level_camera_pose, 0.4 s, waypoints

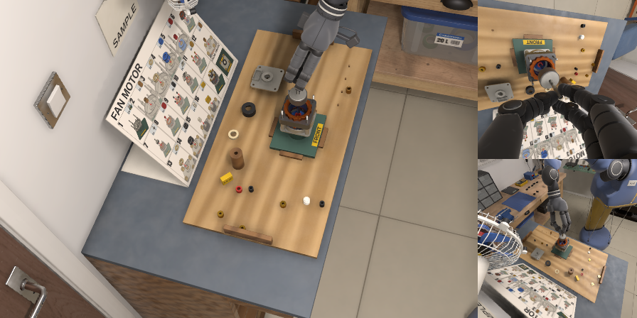R 26 1087 822, -41 87 -27, -28 -40 -87, 0, tips 0 -10 176, 15 10 179, -15 2 175. Base. Camera 1330, -9 87 49, 100 10 0
R506772456459587473472460413000t500500500i500500500m500500500 B500500500

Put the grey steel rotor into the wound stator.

R507773456459587473472460413000t500515492i500482491m500494497
